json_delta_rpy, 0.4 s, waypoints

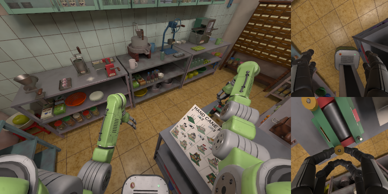R 594 -556 174, 0 0 -100, 0 100 0, 18, tips 18 -17 146, 18 17 146, -18 5 145, -18 -4 146. L 435 147 88, 0 0 -100, 0 -100 0, 126, tips 18 74 147, 18 -74 147, -18 -74 147, -18 74 147. Base. Camera 116 -2 708, 69 1 -72, 1 -100 0

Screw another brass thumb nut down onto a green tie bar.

{"right": {"position": {"x": -7.0, "y": -12.8, "z": 0.8}, "rotation": {"roll": 0.0, "pitch": 0.0, "yaw": -50.9}, "grip": 0.03, "thumb": {"thumb_x": 0.4, "thumb_y": 33.2, "thumb_z": -19.2}, "index": {"index_x": 0.0, "index_y": -43.9, "index_z": -29.0}, "middle": {"middle_x": 0.0, "middle_y": -40.4, "middle_z": -33.4}, "ring": {"ring_x": 0.0, "ring_y": 42.7, "ring_z": -35.6}}, "left": {"position": {"x": -0.6, "y": 0.4, "z": 0.2}, "rotation": {"roll": 0.0, "pitch": -0.1, "yaw": 0.0}}}
